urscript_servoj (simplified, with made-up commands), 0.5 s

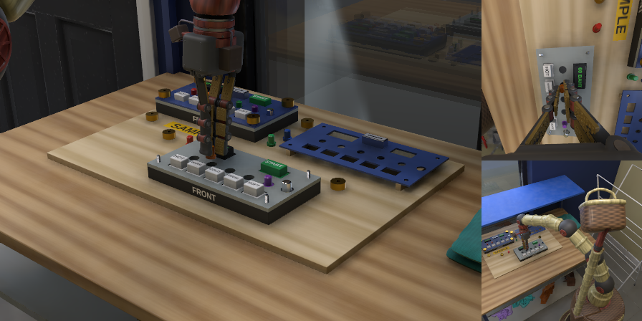R joints -35 32 21 64 2 69 109, 582 403 81, -11 -4 -99, 96 26 -12, 9. Torso joints 51. Base. Camera -6 -603 589, 49 76 -42, 83 -55 -3
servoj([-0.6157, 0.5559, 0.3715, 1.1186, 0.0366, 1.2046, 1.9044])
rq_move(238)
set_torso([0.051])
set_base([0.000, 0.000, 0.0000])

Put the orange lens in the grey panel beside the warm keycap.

servoj([-0.6130, 0.5646, 0.3799, 1.1209, 0.0450, 1.1841, 1.8974])
rq_move(242)
